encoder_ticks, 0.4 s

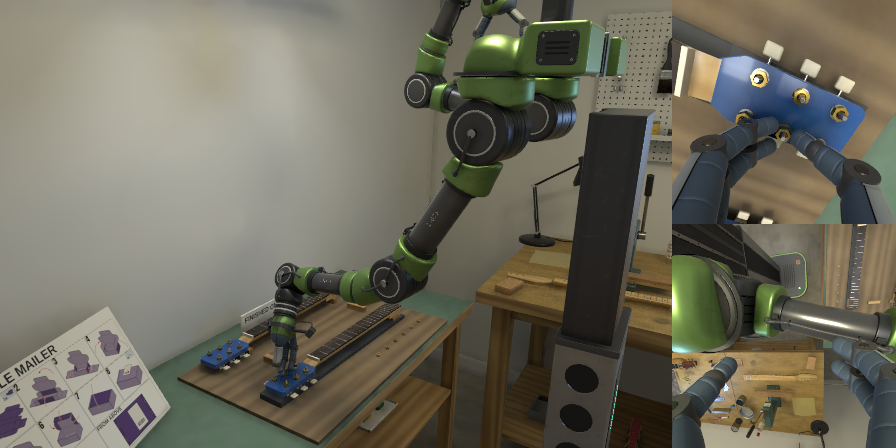R joints 14 93 114 9 104 -9, 222 -275 1747, -17 4 -98, 99 0 -17, 90, tips 0 -54 146, 12 53 147, -12 53 147. L joints -7 23 57 -36 -96 -66, 576 220 929, 1 -1 -100, -27 96 -1, 12, tips 0 15 146, 12 -14 147, -12 -14 147. Torso joints 836. Base. Camera -215 1189 1672, 53 -81 -27, -84 -55 1
2210,3103,3347,2155,3229,1949,90,0,-54,146,12,53,147,-12,53,147,1965,2312,2700,1638,951,1302,12,0,15,146,12,-14,147,-12,-14,147,836,0,0,2048

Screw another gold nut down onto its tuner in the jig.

2210,3104,3348,2155,3227,1948,90,0,-54,146,12,53,147,-12,53,147,2038,2437,2495,2001,763,1977,12,0,15,146,12,-14,147,-12,-13,147,836,0,0,2048
